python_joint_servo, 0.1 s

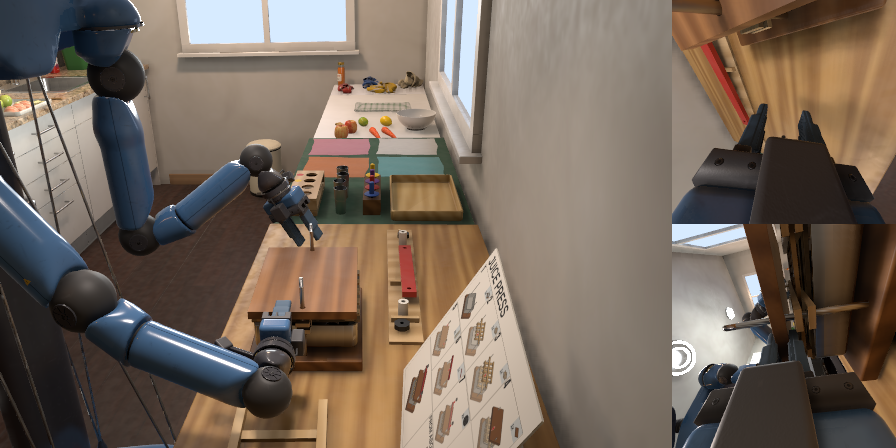R joints -9 36 39 87 -103 -15, 529 72 124, -38 92 2, -1 1 -100, 16. L joints 35 -7 133 6 -97 -122, 407 415 111, 46 19 -87, -89 4 -46, 46. Torso joints 668. Base. Camera 1020 -752 709, -38 83 -40, 91 41 -3
right.servo_j([-0.151, 0.625, 0.681, 1.522, -1.806, -0.267])
right.gripper.move(0.016)
left.servo_j([0.611, -0.116, 2.315, 0.111, -1.688, -2.136])
left.gripper.move(0.046)
torso.move(0.668)
base.move(0.000, 0.000, 0.000)

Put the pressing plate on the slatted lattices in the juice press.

right.servo_j([-0.152, 0.642, 0.617, 1.533, -1.810, -0.317])
right.gripper.move(0.000)
left.servo_j([0.612, -0.118, 2.317, 0.111, -1.688, -2.136])
